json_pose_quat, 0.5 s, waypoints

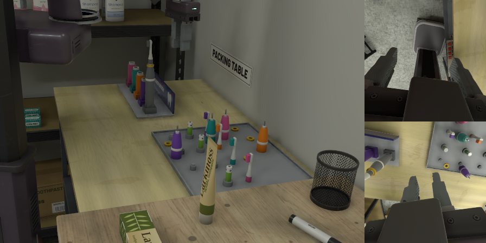R 174 -454 264, 1 0 -100, -75 -67 -1, 27. L 334 103 327, 0 0 -100, 0 -100 0, 94. Base. Camera -1050 -503 549, 92 3 -39, 5 -100 5
{"right": {"position": [0.174, -0.454, 0.264], "rotation": [0.004, -0.913, 0.409, -0.005], "gripper": 0.027}, "left": {"position": [0.334, 0.103, 0.327], "rotation": [0.000, 1.000, 0.000, -0.001], "gripper": 0.094}, "base": [0.000, 0.000, 0.000]}

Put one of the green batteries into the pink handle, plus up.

{"right": {"position": [0.113, -0.494, 0.191], "rotation": [-0.001, -0.870, 0.493, -0.001]}, "left": {"rotation": [-0.001, 1.000, 0.000, -0.001]}}
